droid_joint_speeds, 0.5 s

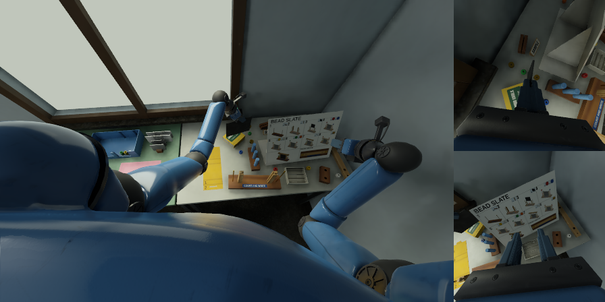R joints 20 15 136 19 -112 166, 524 -308 379, 66 8 -74, 12 -99 1, 34. L joints -1 31 76 27 -85 130, 690 103 207, 34 -46 -82, -81 -59 0, 3. Torso joints 739. Base. Camera 95 19 868, 48 14 -87, 29 -96 0

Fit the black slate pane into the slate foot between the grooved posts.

[0.00, 0.00, -0.01, 0.00, 0.00, 0.00, 0.64, -0.12, -0.14, 0.43, 0.02, -0.25, 0.13, 1.00, 0.000, 0.000, 0.000, 0.000]
